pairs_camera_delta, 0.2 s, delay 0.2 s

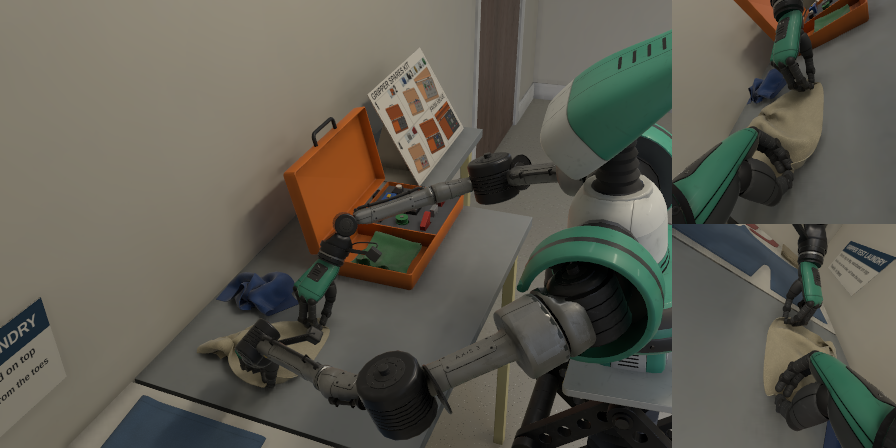R -33 214 1647, 6 87 50, -70 39 -59, 2, tips 16 42 121, 23 58 123, 6 59 123, -10 41 57, -22 41 51. L -130 310 1499, 6 84 54, 21 51 -83, 1, tips 16 -41 121, 23 -56 123, 6 -58 123, -10 -41 57, -21 -41 51. Base. Camera 1838, -6 -86 -51

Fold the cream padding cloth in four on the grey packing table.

R: position x=-3 y=+4 z=-1 rotation rx=+0.1 ry=+0.1 rz=-0.1 grip=-2 thumb thumb_x=+0 thumb_y=+4 thumb_z=+0 index index_x=+0 index_y=-2 index_z=+0 middle middle_x=+0 middle_y=-3 middle_z=+0 ring ring_x=-1 ring_y=+2 ring_z=-1 little little_x=+0 little_y=+0 little_z=+0 | L: position x=-1 y=+0 z=+5 rotation rx=-0.2 ry=+0.1 rz=+0.0 grip=-1 thumb thumb_x=+0 thumb_y=-4 thumb_z=-1 index index_x=+0 index_y=+2 index_z=+0 middle middle_x=+0 middle_y=+3 middle_z=+0 ring ring_x=-1 ring_y=-1 ring_z=-1 little little_x=+0 little_y=-1 little_z=-1 | base forward=+0 left=+0 turn_left=+0.0
